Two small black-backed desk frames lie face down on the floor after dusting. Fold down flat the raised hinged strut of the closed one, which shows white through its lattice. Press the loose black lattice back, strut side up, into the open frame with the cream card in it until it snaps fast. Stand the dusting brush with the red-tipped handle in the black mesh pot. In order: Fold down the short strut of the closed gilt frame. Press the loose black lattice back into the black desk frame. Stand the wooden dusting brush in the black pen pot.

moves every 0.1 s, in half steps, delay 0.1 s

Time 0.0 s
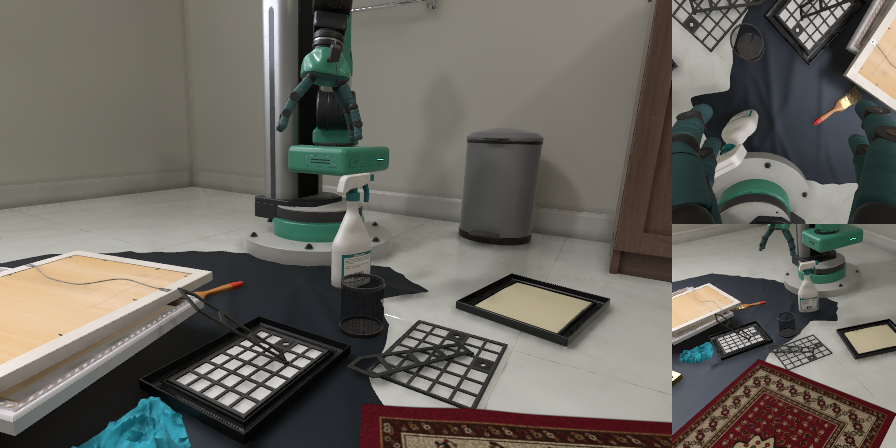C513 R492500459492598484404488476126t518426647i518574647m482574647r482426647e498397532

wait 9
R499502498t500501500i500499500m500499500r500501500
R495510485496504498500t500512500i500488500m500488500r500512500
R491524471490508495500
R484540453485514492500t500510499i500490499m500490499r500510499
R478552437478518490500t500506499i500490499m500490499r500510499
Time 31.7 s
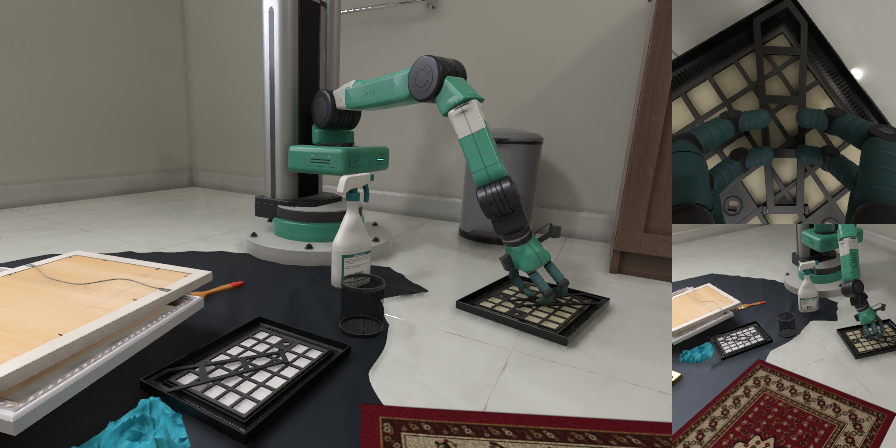C513 R614586461551586505518495402019t518482631i518518630m482518630r482482629e555472495

R498522501r500499503
R498524501
R498528501m500501501r500498504
R498502501m500501502r500498505
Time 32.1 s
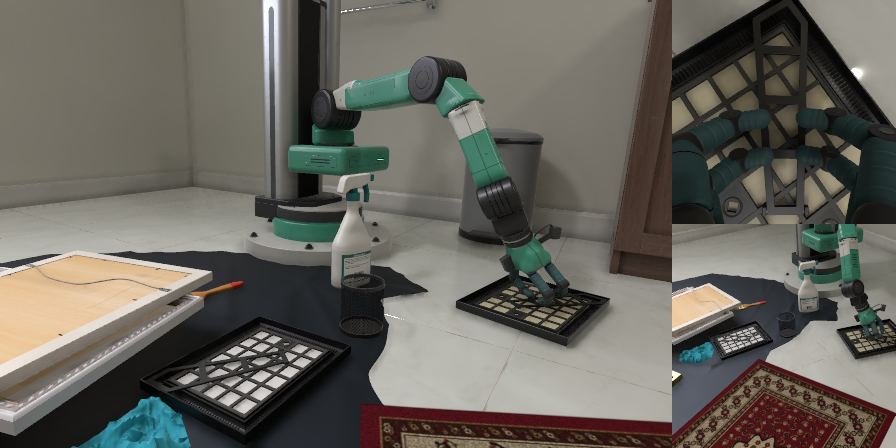C513 R614587461550586505518495402020t518482631i518518630m482517629r482482628e556473496

Rr500498506
Rr500497506
hold
Rm500500499
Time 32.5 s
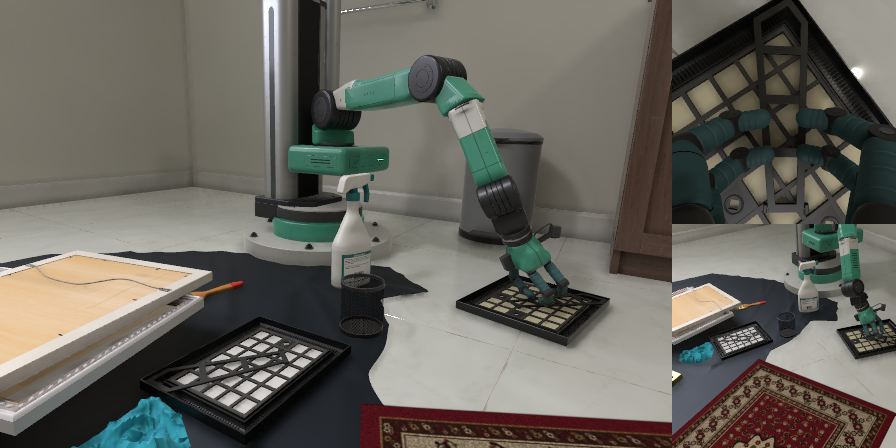C513 R614586461550586505519495402020t518482631i518518630m482519631r482483631e555472496

hold
R500504500
R500498500r500496503
R500492500
R501484502
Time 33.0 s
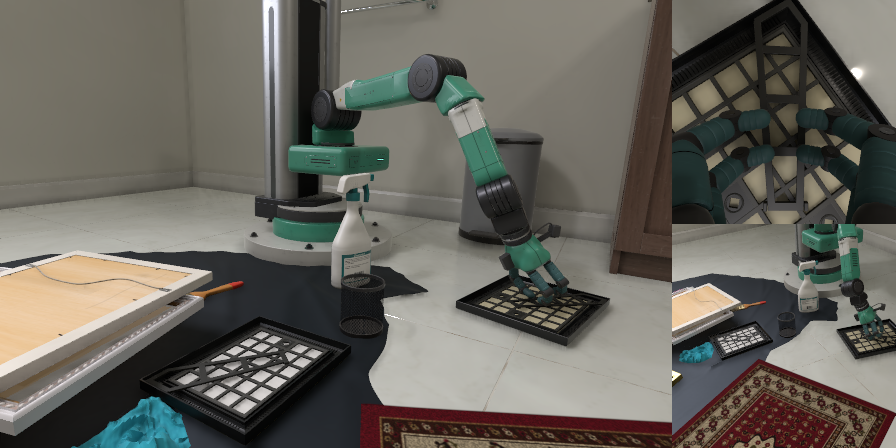C513 R614585461550586505519495402020t518482631i518518630m482518630r482482633e555471496

R503482500r500499500
R502488499r500502497
hold
hold
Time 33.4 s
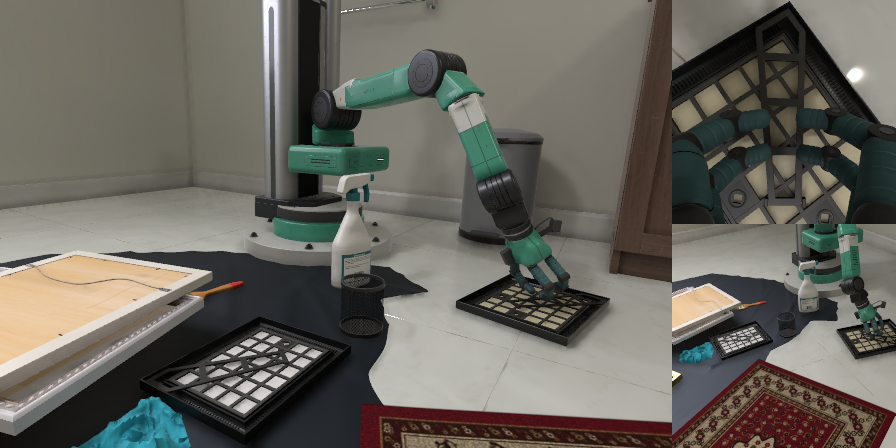C513 R614583461551586505519495402020t518482631i518518630m482518630r482481632e555469496

R494482500t500489500i500512500m500512500r500489499
R487464498501502502500t500483505i500519507m500519507r500481506
R475442492502510506500m500516507
R460434487506520510500
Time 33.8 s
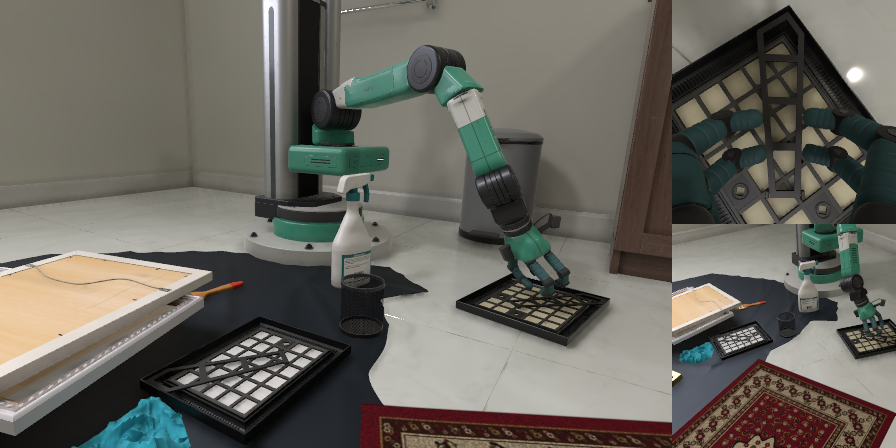C513 R612578461550586505517495402046t518469634i518531635m482532635r482469634e553463496

R445436479507534515500
R434450472510544518500t500499501
R429462469508550519500
R429470469507552518500
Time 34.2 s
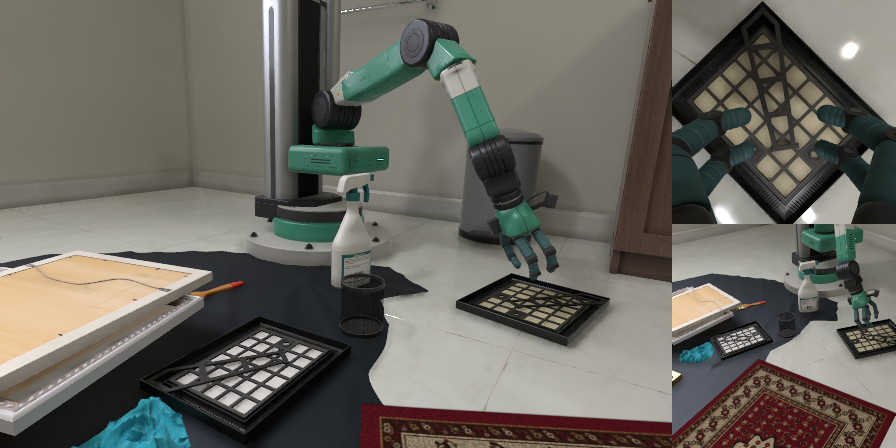C513 R601566456541591498492501400055t518465636i518536637m482537637r482463637e548450498

R430474471504554517500t500499501
R429474469502556514500t500499501
R425472467498556510500
R416470464494558508500
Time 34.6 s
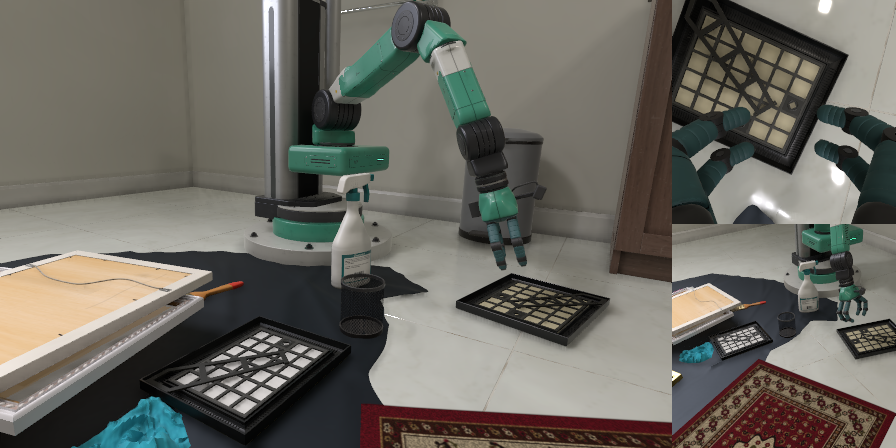C513 R586561449529595487456501410057t518464637i518536637m482537637r482463637e543442499

R403466457488556505500
R390462452482552500500
R379460451479546497500
R379462454478540495500
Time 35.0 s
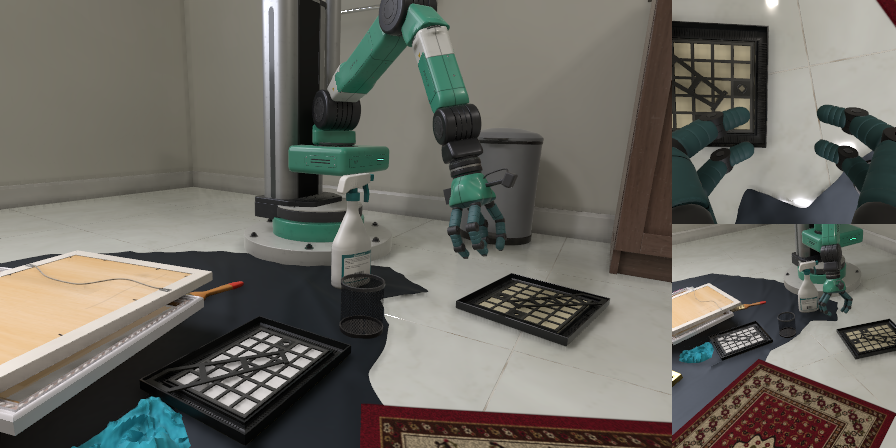C513 R565554439520593469426493433057t518463637i518536637m482537637r482463637e533433499

R373464456479540494500
R371470463479542491500
R365476471481542490500
R363480478482544489500
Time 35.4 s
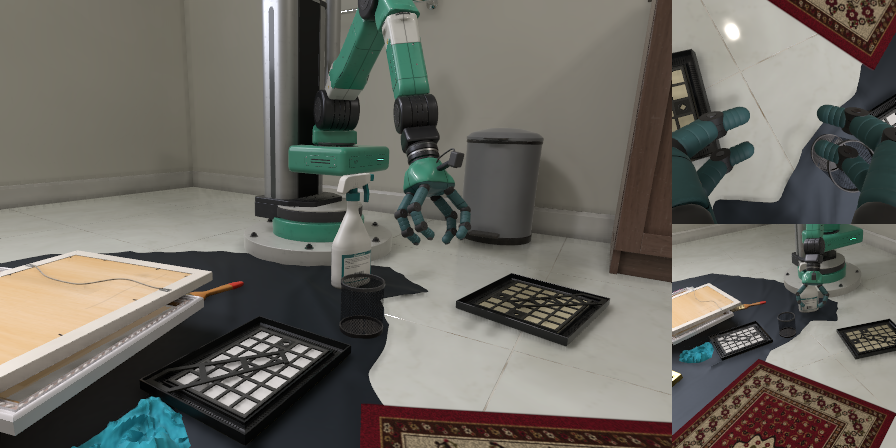C513 R540546430513586451410489458057t518463637i518536637m482537637r482463637e519427499

R362486487485544489500
R361494495488542489500
R362502508489540491500
R364508516492538491500
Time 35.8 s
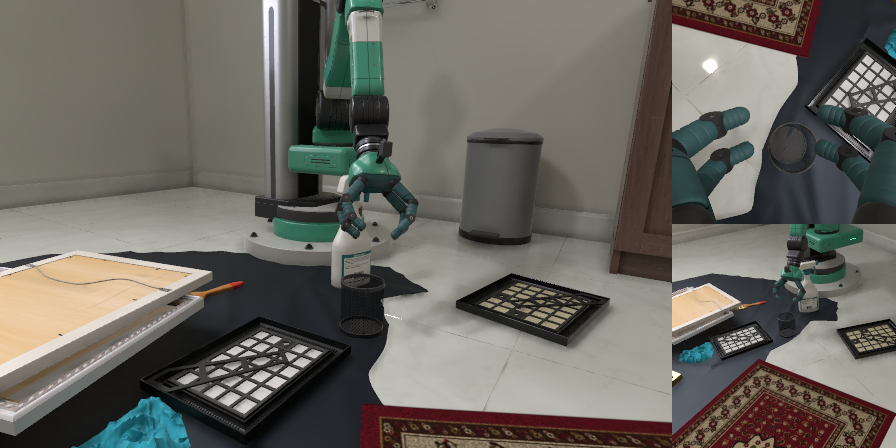C513 R512544427504580441401495487057t518463637i518536637m482537637r482463637e505425498

R366516528495536494500
R370522535499536496500
R375528544502536496500
R377534553503534497500
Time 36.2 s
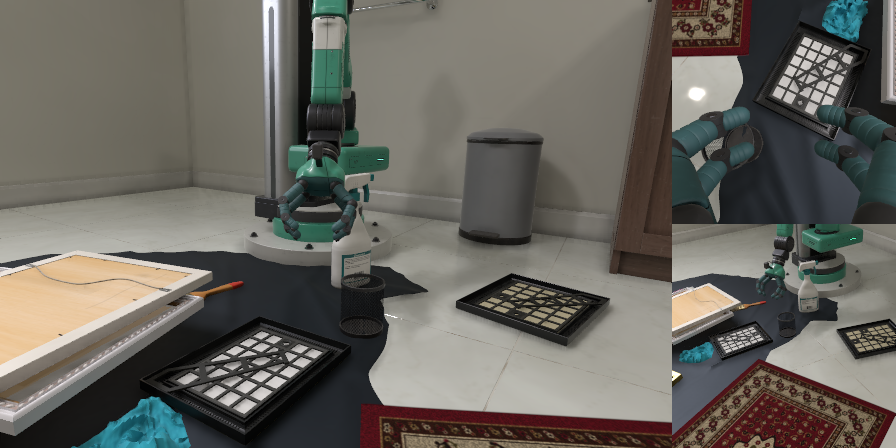C513 R485547433492579439401500512057t518463637i518536637m482537637r482463637e490427497

R382540559506532498500
R385542562507532499500
R386542564509532498500
R386544566509532498500
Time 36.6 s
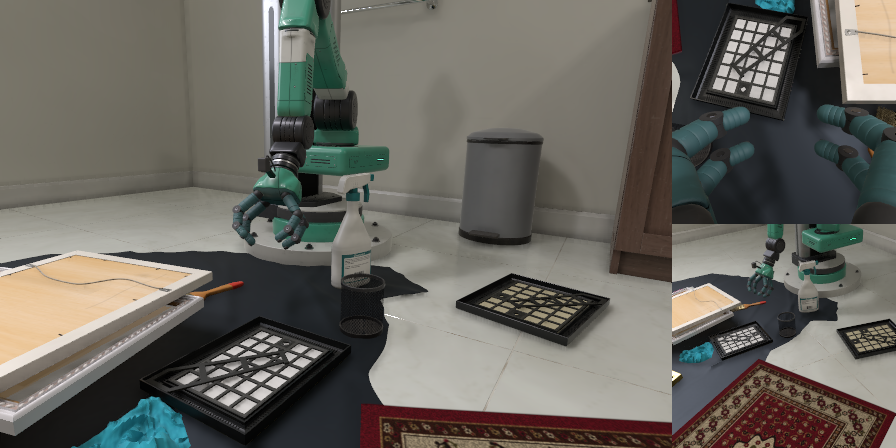C513 R461555445481581445406501534057t518463637i518536637m482537637r482463637e475431497

R389544564509532498500
R389546564509532498500
R392548558507532496500
R400554549506530498500
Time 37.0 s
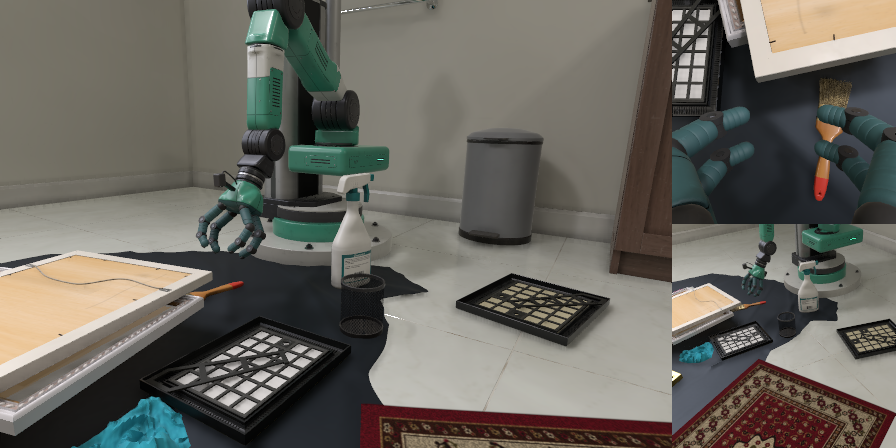C513 R437564458472585455416500554057t518463637i518536637m482537637r482463637e459438499

R420562524504524499500
R444566503504514499500
R468556488502506499500
R484540485500502500500
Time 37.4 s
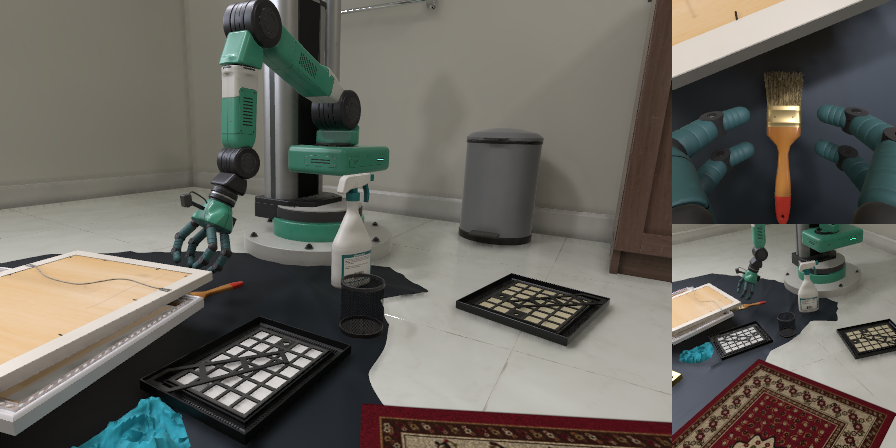C513 R423577462467587462424500565057t518463637i518536637m482537637r482463637e450449498

R495522491
R499508496
hold
hold
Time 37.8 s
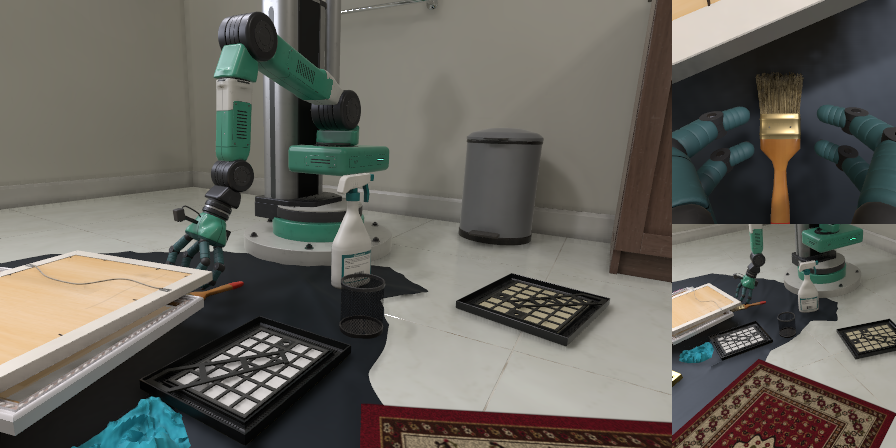C513 R421581460467587462425500566057t518463637i518536637m482537637r482463637e450452497

hold
R502502499
R499504496500502500500
R498508494
R498508494
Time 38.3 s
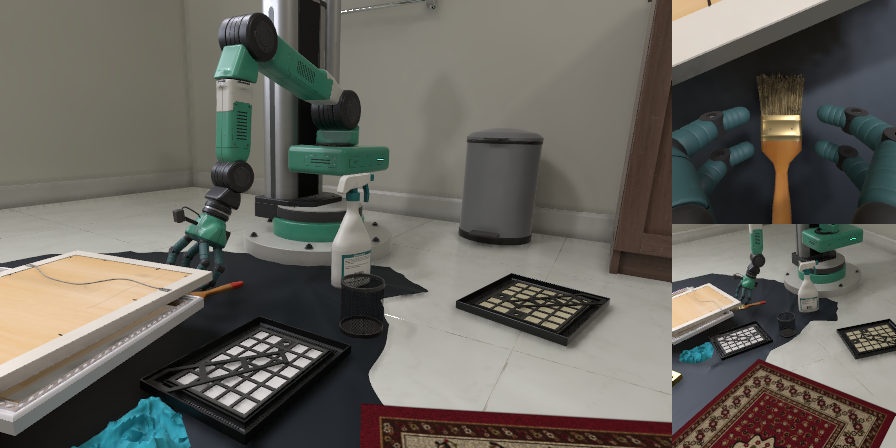C513 R421581459467587463425500566057t518463637i518536637m482537637r482463637e450453496

R498510494
R499510493
R499510493
R498510494
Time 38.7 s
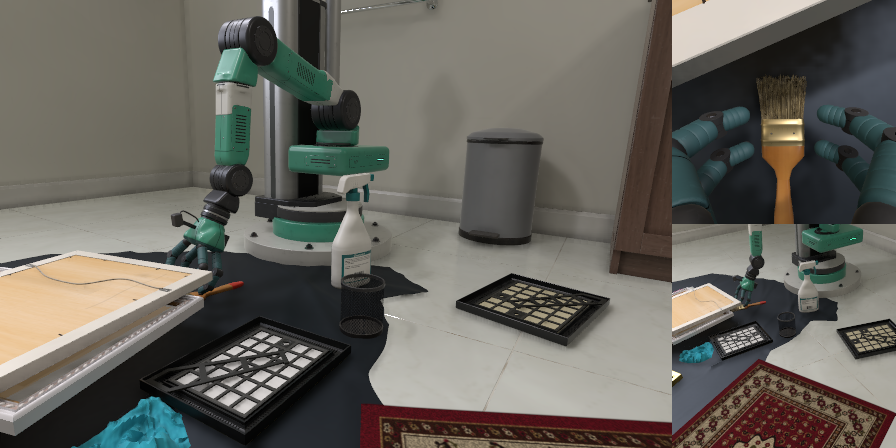C513 R421583458467587463425500566057t518463637i518536637m482537637r482463637e450455495

R498510494500502500500
R499510496
R499510496
R497512497
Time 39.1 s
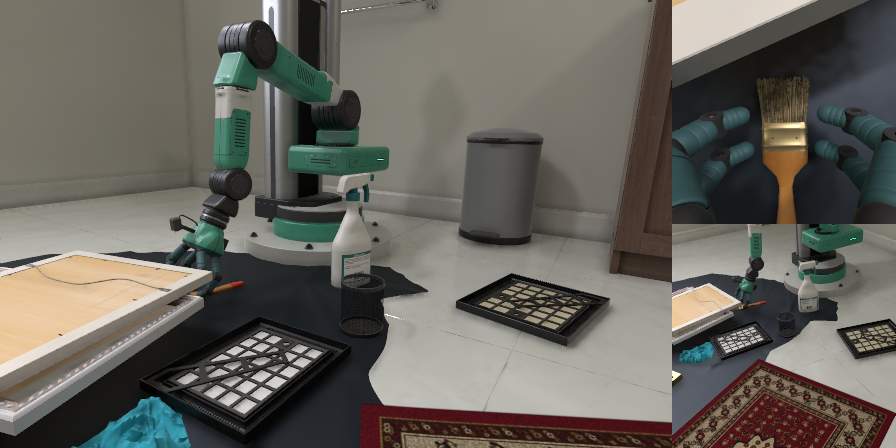C513 R420585457467587463426500567057t518463637i518536637m482537637r482463637e450457494

R499512498
R500512500
R500510500
R500510500
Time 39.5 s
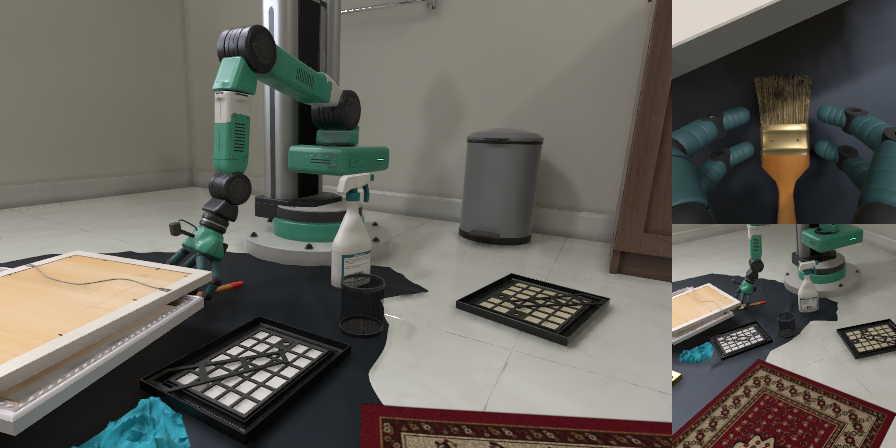C513 R420588457467587463426500567057t518463637i518536637m482537637r482463637e450460494

R500512500
R500512500
R500500500
Rr500500501
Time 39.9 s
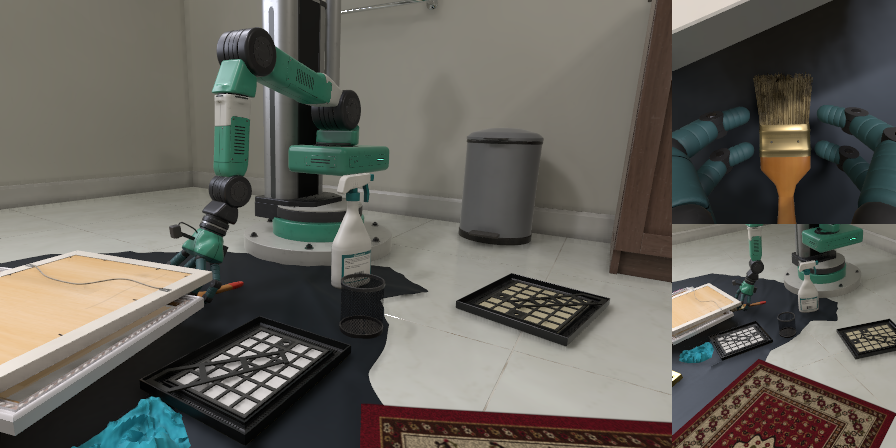C513 R420589457466587463426500567057t518463637i518536637m482537637r482463637e450460494

hold
R500500500
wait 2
R500502500t500503497i500493493m500493493r500508493
R499504498t500512493i500489493m500488493r500512493
R499504498i500490495m500489495r500511495
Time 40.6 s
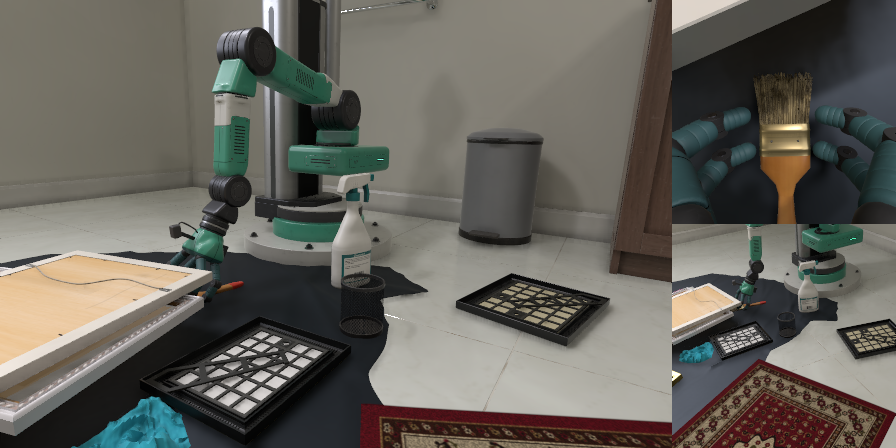C513 R420589457467587463426500567045t518468634i518530632m482531632r482469632e450461494

R499504498i500497499m500503501r500497501
R497504497i500497500r500497501
R497506497t500492504i500496498m500494497r500506497
Rt500496503i500498500m500491498r500508498
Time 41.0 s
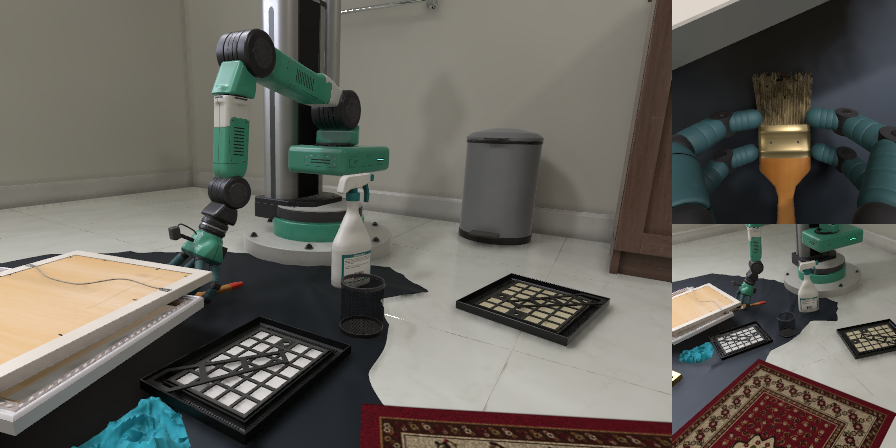C513 R420590456467587463426500567035t518473632i518524630m482532632r482469632e449461493

Rt500503499m500491498r500509498
Rm500490498r500510499
Rm500489497r500511498
Rm500488497r500512497
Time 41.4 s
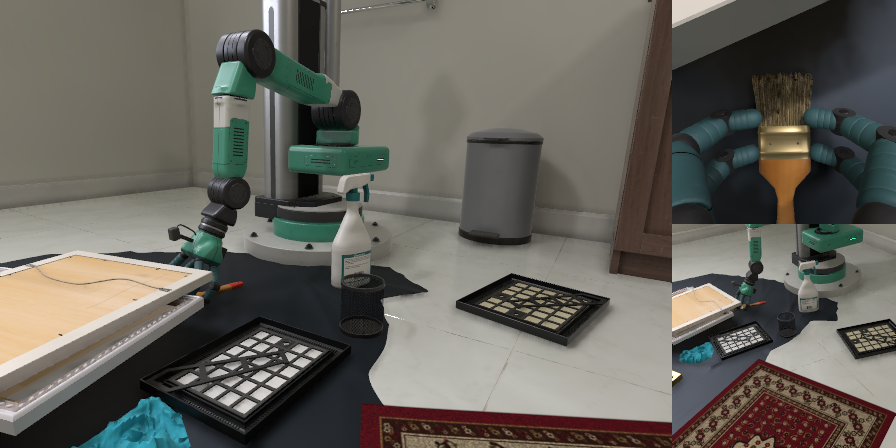C513 R420590456467587463426500567032t518476631i518524631m482530632r482470632e449461494

Rm500487497r500513497
Rm500486496r500514496
Rm500485495r500515496
Rm500484495r500516495
Rm500483494r500517495
Rm500482494r500518494
Rm500481493r500519494
Rr500520493
Rm500480492r500521493
Rm500479491r500522492
Rm500478491r500523491
Rm500477490
Rm500476490r500524490
R501494504m500475489r500525489
R502482509r500526489
R506470519m500474488r500526488
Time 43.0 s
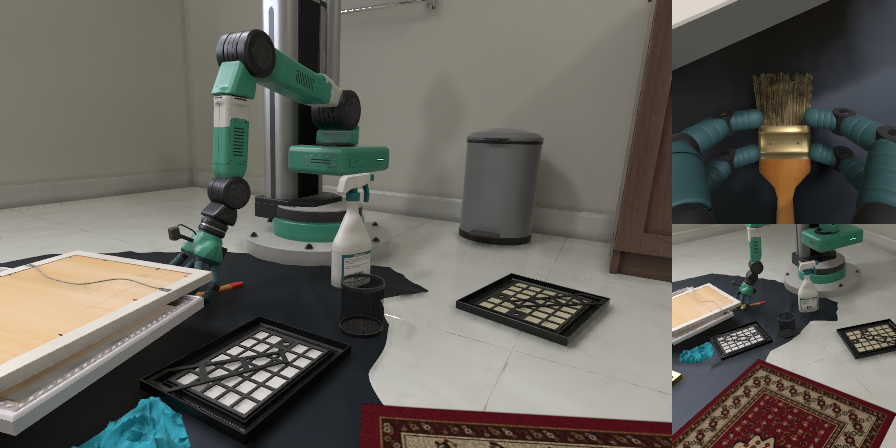C513 R420589457467587463426500567032t518476631i518524631m482530632r482471632e449460494

R510466531m500473487r500527488
R517456538497496503500r500528487
R522440541494492505500m500472486r500528486
R528418529487484509500m500471485r500529486
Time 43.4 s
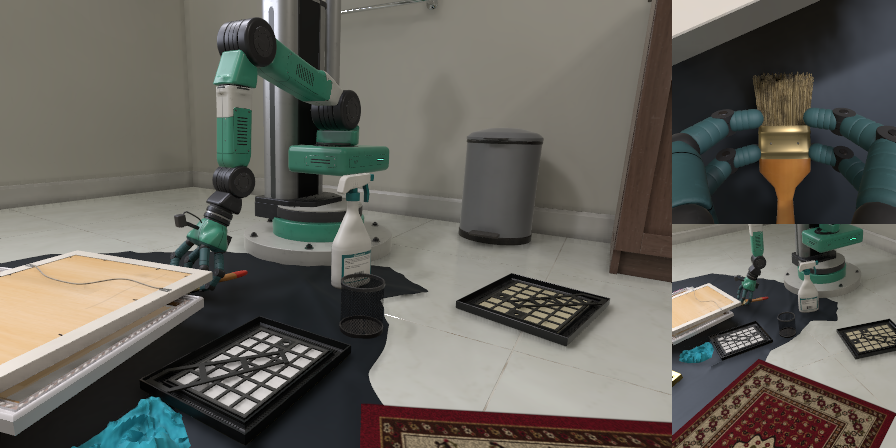C513 R422581463466586461425500566032t518476631i518524631m482530632r482471632e450451497

R533400511479478513500m500470485r500529485
R550402491471470512500m500470484r500530484
R573414477465464509500m500469483r500531484
R592436466463460503500m500468483r500531483
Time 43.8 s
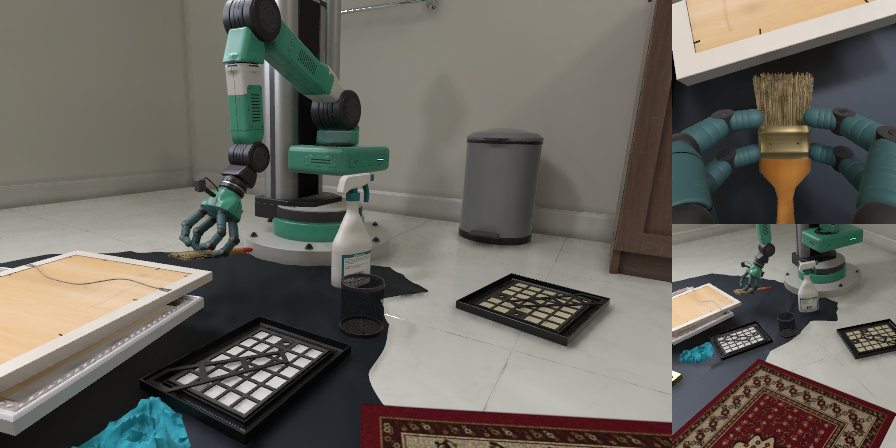C513 R431562464468575443415503552032t518476631i518524631m482530632r482471632e453438502

R604452458462460498500m500468482r500532483
R607464456461462494500r500532482
R608468454461462491500m500468481
R607468453463462487500r500532481
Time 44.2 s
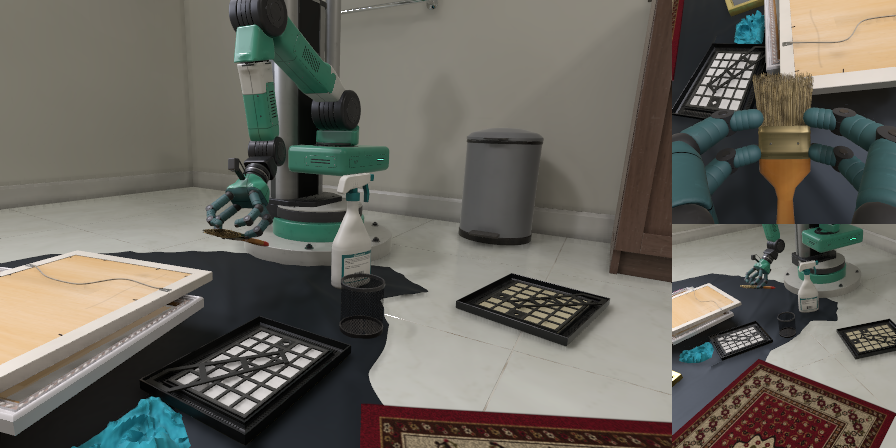C513 R452551456487557419404515526032t518476631i518524631m482529632r482471632e456441499

R609468452463460484500
R606466451463460482500
R606466451464458483500
R606466451466456485500
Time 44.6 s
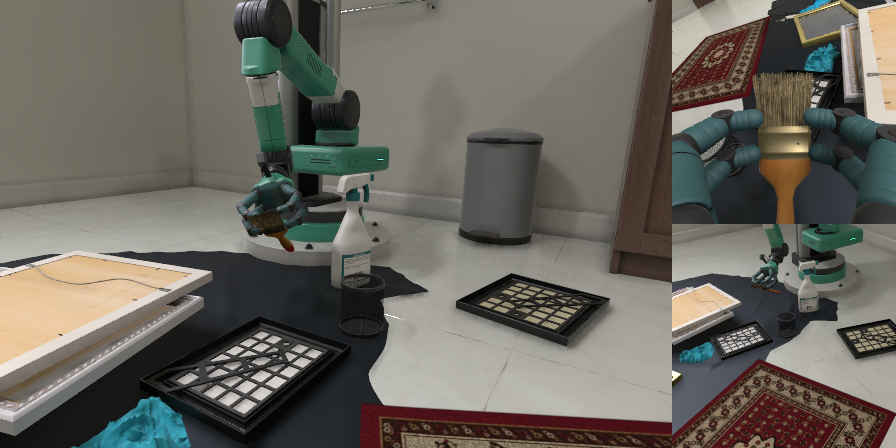C513 R474543446515535408404528495032t518476631i518524631m482529632r482471632e460447493

R607468450467454486500
R607468450470452489500
R606468449470450496500
R605468450473448502500
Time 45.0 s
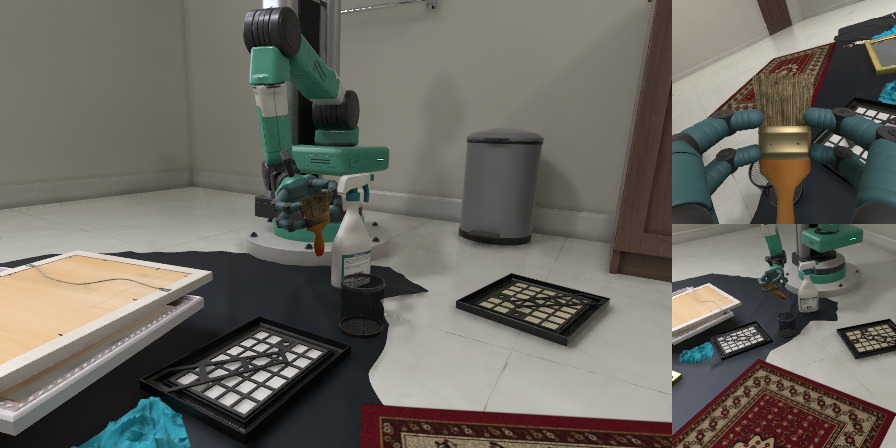C513 R497536436546513412414530459032t518476631i518524631m482529632r482471632e468452488

R603466448472446508500
R599466449475448514500
R592470453476454518500
R578478459479462518500
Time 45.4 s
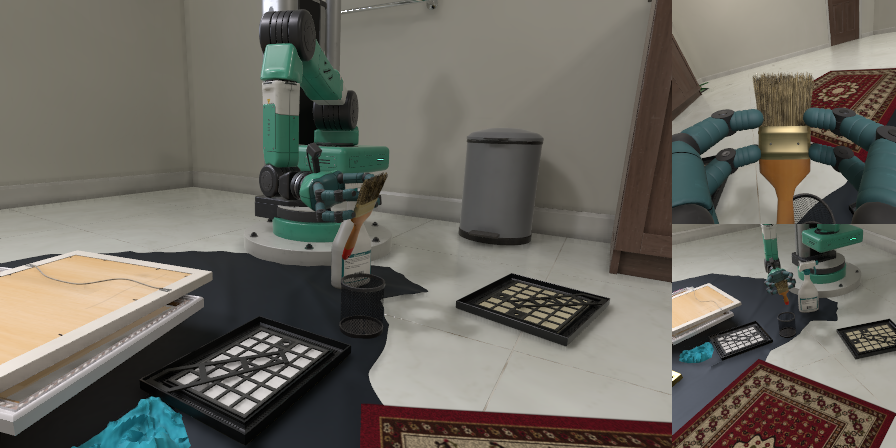C513 R518528427574503433433515427032t518476631i518524631m482529632r482471632e477453485

R562488468482470516500
R543504479488480513500
R522520489494490508500
R507522496497496503500
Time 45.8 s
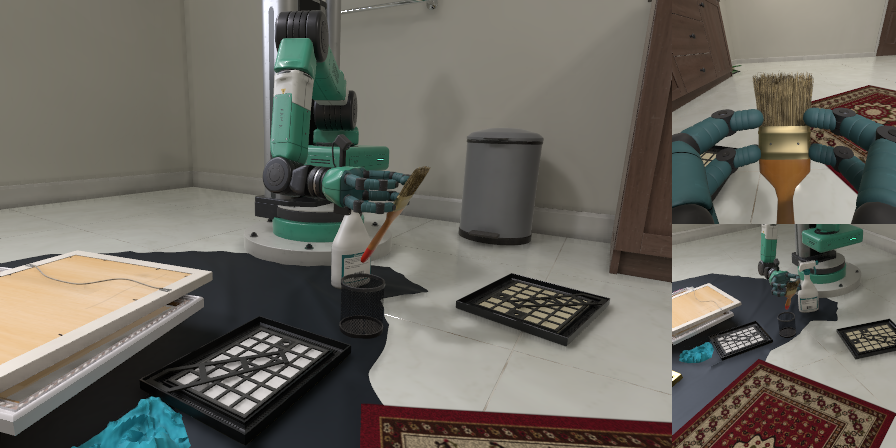C513 R530527422585504448448500415032t518476631i518524631m482529632r482471632e482455483

R502512499
hold
hold
R494516502
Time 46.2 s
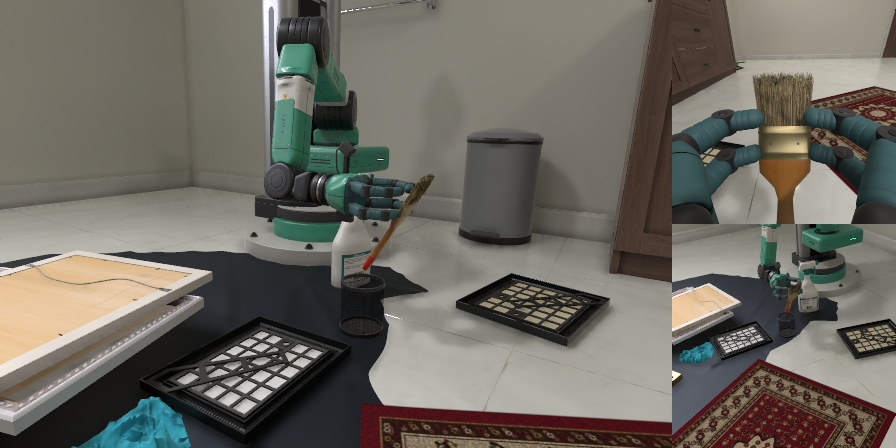C513 R531529422586504449449499414032t518476631i518524631m482529632r482471632e482457482

R488532505502500499500
R482552507
R484562509
R485568510
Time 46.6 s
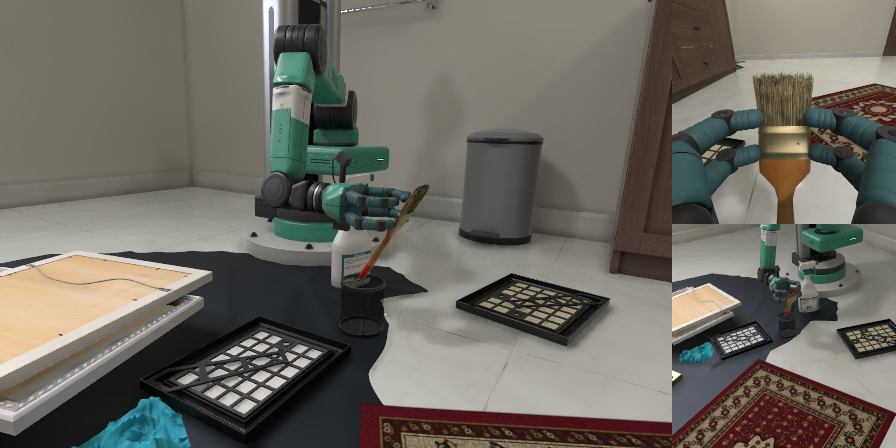C513 R528537423586504449449500414032t518476631i518524631m482529632r482471632e479465481

R487566509
R488554508
R490546506
R491538505
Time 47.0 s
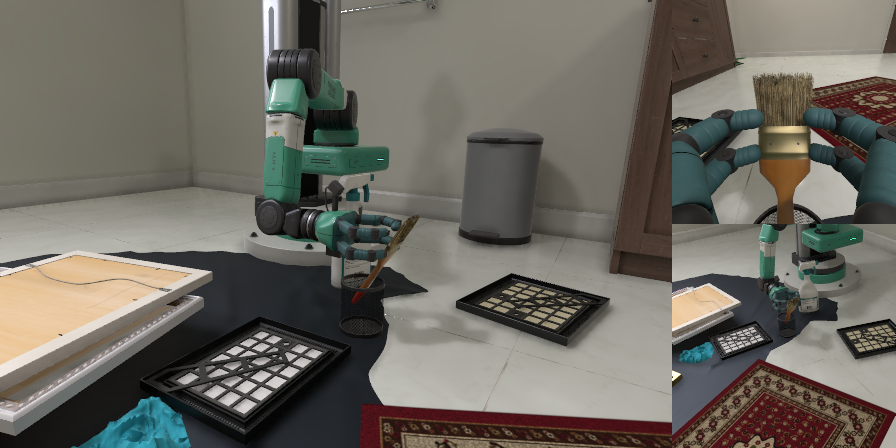C513 R525549425586504449449500414032t518476631i518524631m482529632r482471632e477476480

R493536504
R495530504
R495526504
R497516503
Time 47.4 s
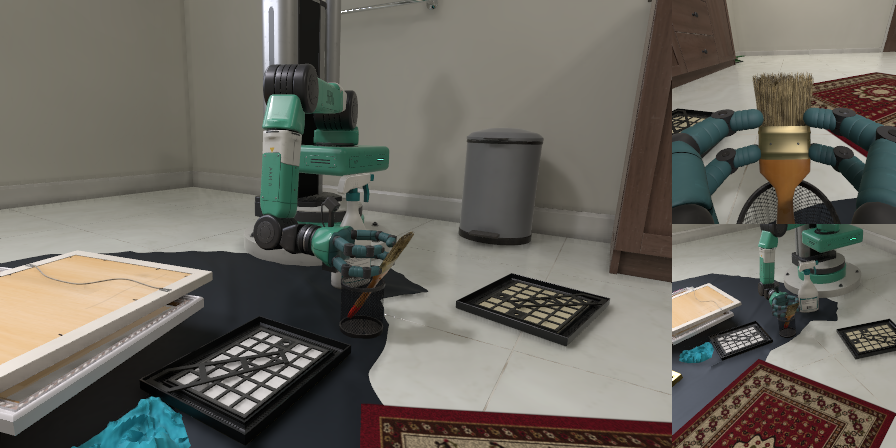C513 R524556426586504449449500414032t518476631i518524631m482529632r482471632e475482479

hold
hold
hold
Rt500490503i500510503m500475488r500525488
Rm500476489r500524489
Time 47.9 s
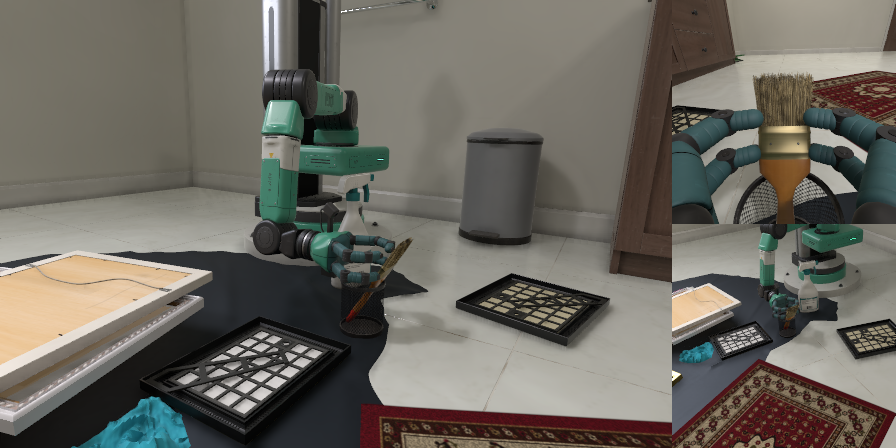C513 R524557426586504449449500414032t518476631i518524631m482529632r482471632e475482479

Rr500523489
Rm500477490
Rm500478490r500522490
Rm500479491r500521491
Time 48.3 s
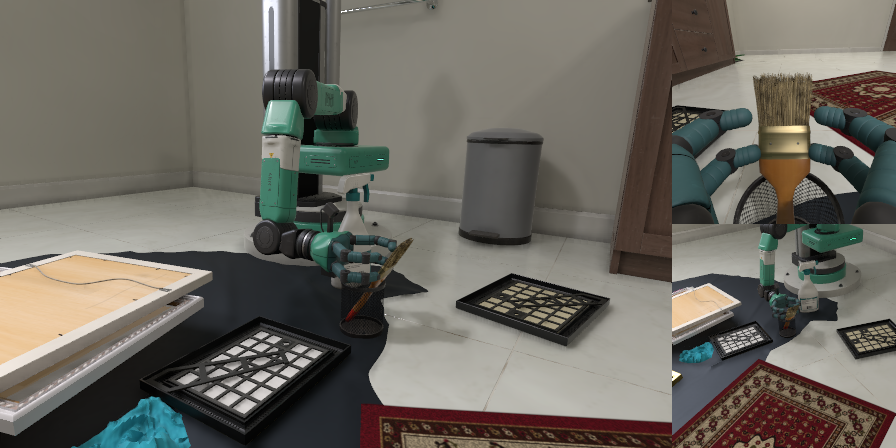C513 R524557426586504449449500414051t518466634i518533634m482529632r482470632e475482479

Rr500520491
Rm500480492r500519492
Rm500481492
Rm500482493r500518493
Rm500483493r500517493
Rm500483494
Rm500484494r500516494
Rm500485495r500515495
Rm500486495r500514495
Rm500487495
Rm500487496r500513496
Rm500488496r500512496
R498500501t500497504i500503504m500491502r500509502
R496500501m500492503r500508503
R493498504t500496505i500505506m500495507r500505507
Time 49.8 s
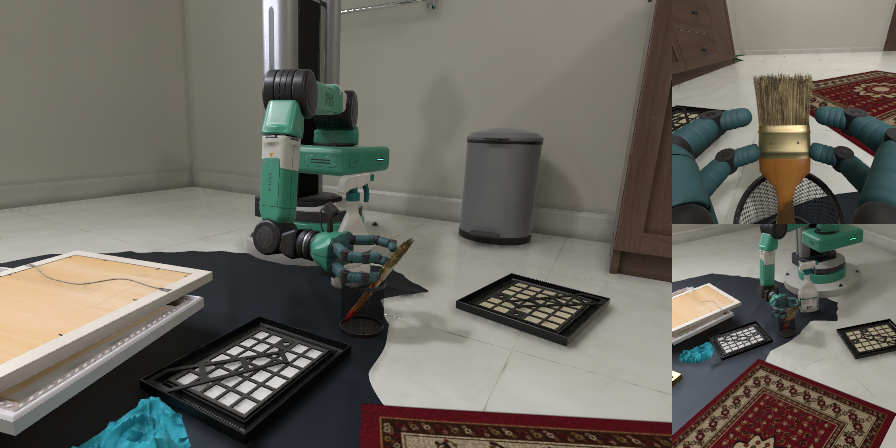C513 R524557426586504449449500414055t518464636i518536636m482530635r482470634e475482479

R491498505t500497504m500497506r500503506
R491500505t500497503m500498505r500501505
R491500505m500500502r500500502
R492500507t500500499m500502501r500498501
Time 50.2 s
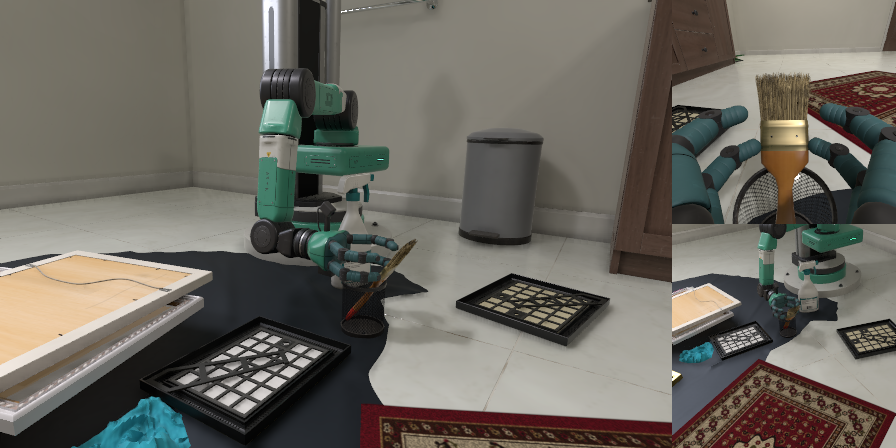C513 R522557427586504448448500414063t518460641i518540641m482531642r482469642e473482480

R492500507t500501499m500503500r500497500
R487498509m500505499r500495499
R478494514m500506498r500494498
R469484519m500505498r500495498
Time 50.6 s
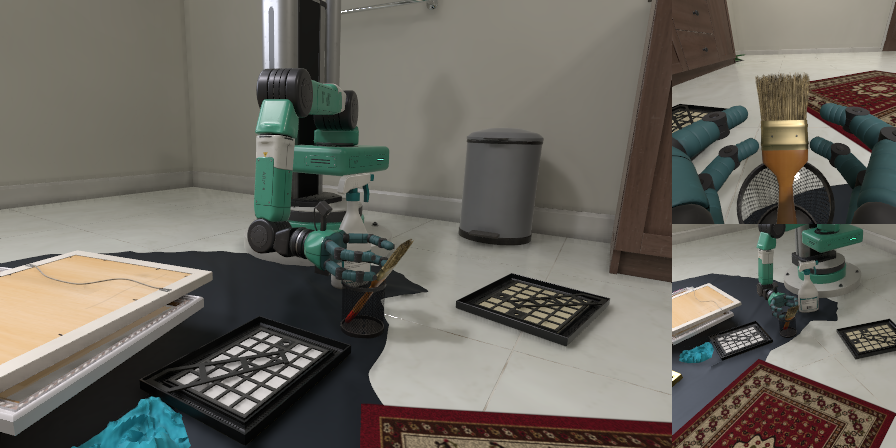C513 R520557428586504449449500414062t518461640i518540641m482535642r482465642e471481481

R463474521m500504499
R460458524
R457442526r500499500
R457434526
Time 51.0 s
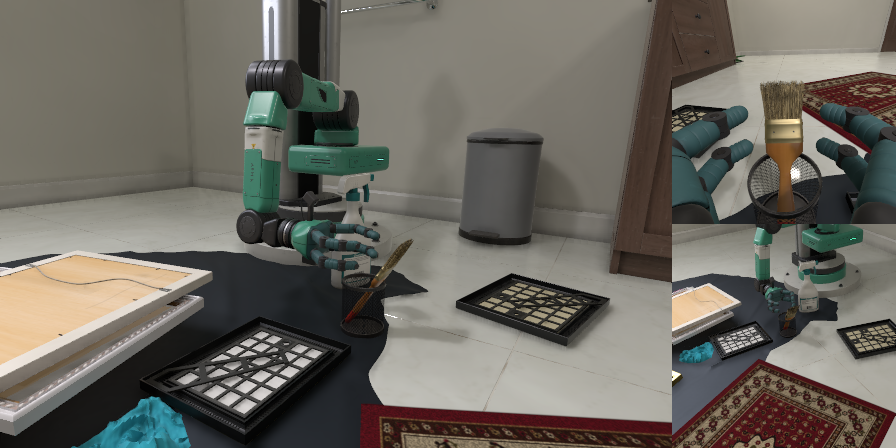C513 R512551433586504448448500414062t518461640i518540641m482539641r482461641e464473484

R463438524
R470450518
R476462512
R487476509
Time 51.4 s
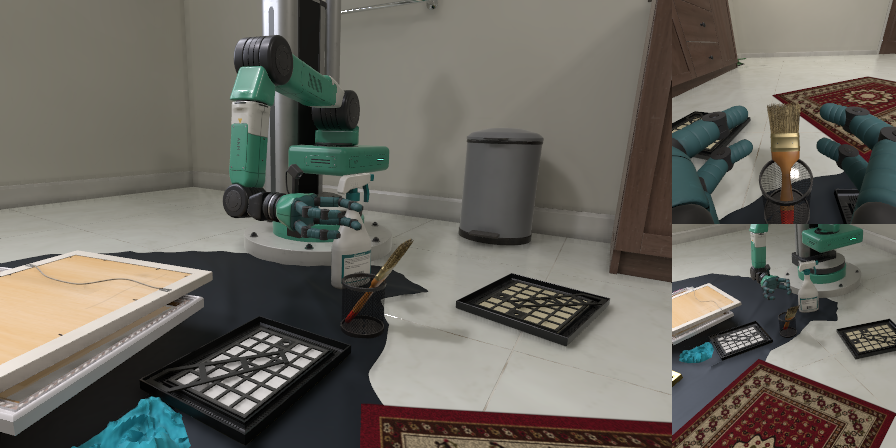C513 R505539437585504448448500414062t518461640i518540641m482539641r482461641e459463488

hold
hold
R499500498
hold
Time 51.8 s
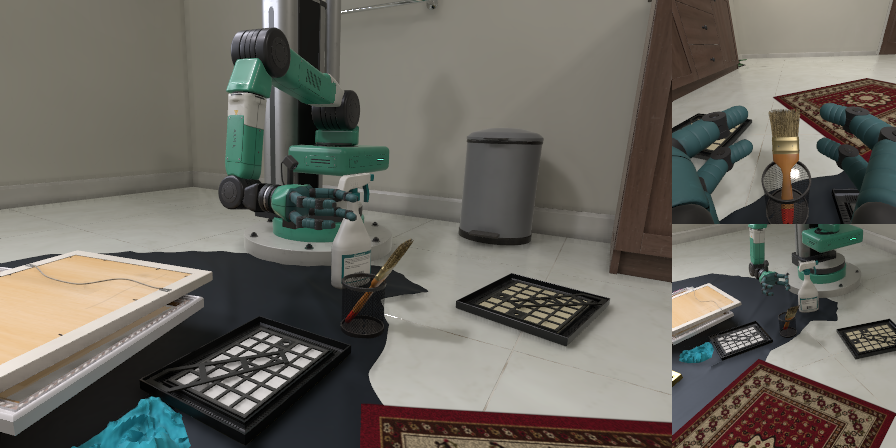C513 R504537438586504449448500414062t518461640i518540641m482539641r482461641e458461489

hold
hold
hold
hold
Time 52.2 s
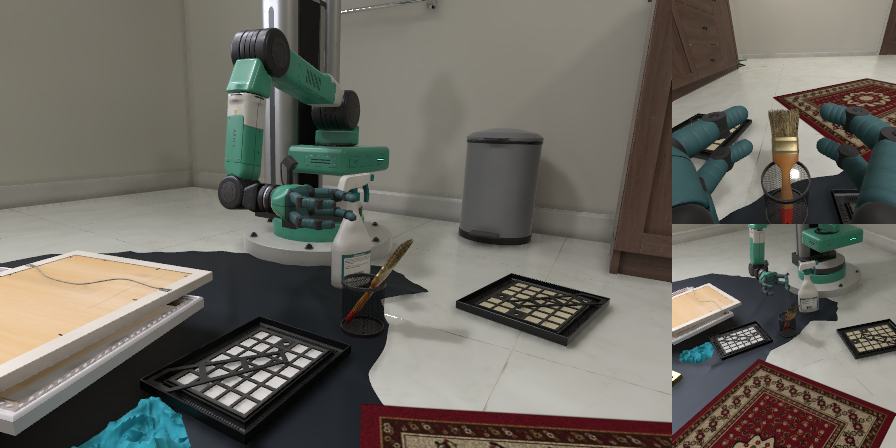C513 R503537438586504449449500414062t518461640i518540641m482539641r482461641e458461489

hold
hold
hold
hold
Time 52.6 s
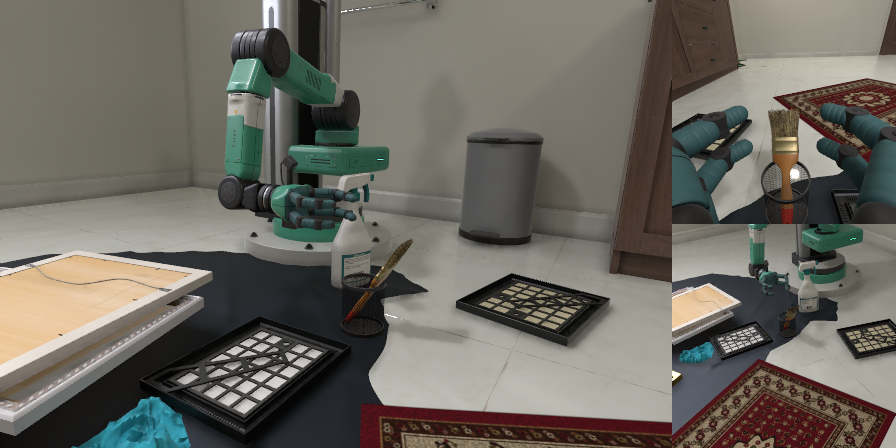C513 R503537438586504449449500414062t518461640i518540641m482539641r482461641e458461489

done
